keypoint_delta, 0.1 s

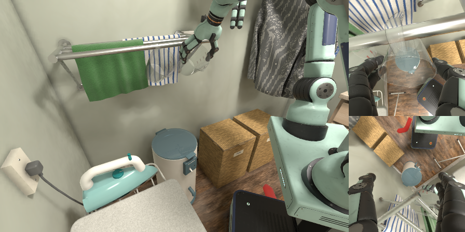R 298 35 875, 0 100 0, -33 0 -94, 152, tips 0 -92 177, 15 90 178, -15 90 178. L 97 168 783, -29 84 46, 92 11 37, 111, tips 0 69 176, 15 -64 178, -15 -65 178. Camera 1425, -2 53 85, 100 4 0

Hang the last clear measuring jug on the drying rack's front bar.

R500500500 L502497496507501503495500499t500504500i500495500m500495500
